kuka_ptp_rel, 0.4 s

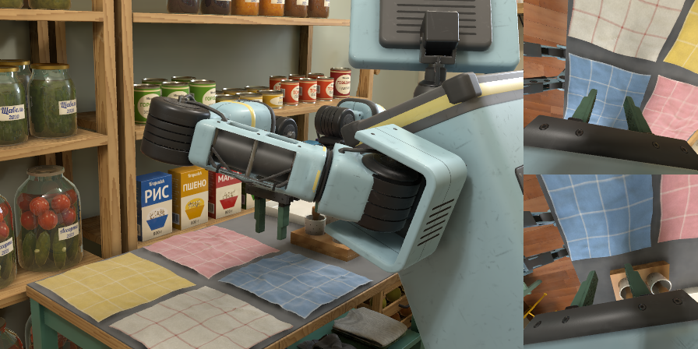R joints 114 30 -80 121 91 -98 0, 394 -87 146, 0 1 -100, 100 2 0, 49. L joints 134 35 -102 123 -81 81 -3, 397 118 145, 1 0 -100, 100 1 1, 49. Torso joints 393. Base. Camera -387 1037 575, 64 -73 -25, -74 -67 3

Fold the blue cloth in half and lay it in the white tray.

R: PTP_REL {A1 0.01, A2 0.05, A3 0.02, A4 0.11, A5 0.01, A6 0.00, A7 0.05}
L: PTP_REL {A1 -0.31, A2 -2.36, A3 0.47, A4 -1.11, A5 0.12, A6 -0.06, A7 1.28}
SET_base({forward -0.9, left 13.7, turn_left 0.00})
